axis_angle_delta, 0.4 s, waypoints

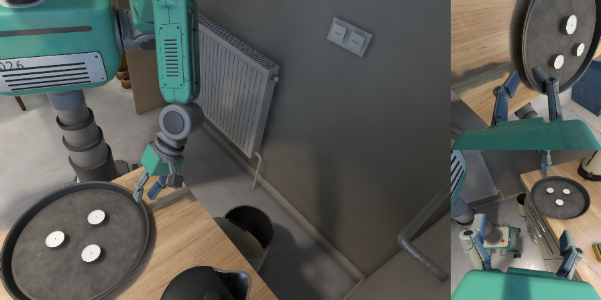R 362 -209 1109, 2 84 -54, 97 -15 -20, 116. L 488 198 959, 16 -47 -87, 28 -82 50, 26. Base. Camera 902 218 1547, -63 26 -73, 30 95 8

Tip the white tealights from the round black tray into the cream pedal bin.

right position: 0.0 0.0 0.0; rotation: 0.99 0.13 0.10 0.1
left position: 0.6 -1.8 -3.2
base: 0.0 0.0 0.0
